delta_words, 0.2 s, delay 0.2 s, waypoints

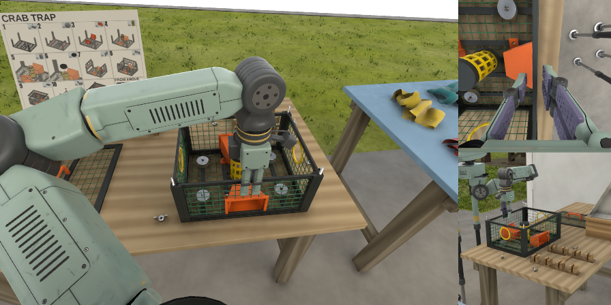R 46 407 321, 1 100 1, 10 1 -100, 24. Base. Head -24 44. Camera 551, 0 69 72, 100 0 0

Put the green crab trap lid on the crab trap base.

R left 29 up 45 away 6 tipaway 0 open 16 B501500500 E495500
